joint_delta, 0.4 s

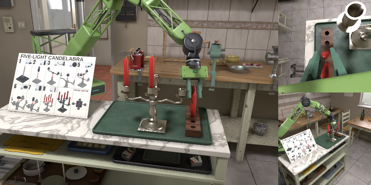R joints -15 40 88 -38 40 -100, 992 156 128, 38 -30 -87, -62 -79 0, 34. Torso joints 572. Base. Camera 1585 -669 511, -71 61 -34, 65 76 1

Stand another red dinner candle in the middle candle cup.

R500510510485484519500 B500500500
